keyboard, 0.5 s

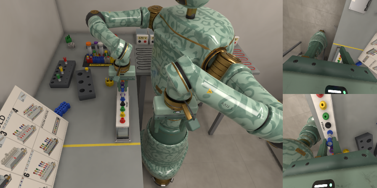R -56 616 631, 0 100 1, -100 0 -6, 18. L 110 478 325, 1 100 0, -100 1 -7, 68. Base. Camera 805, 4 72 70, 100 -5 0

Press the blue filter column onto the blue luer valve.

R> f8 x18
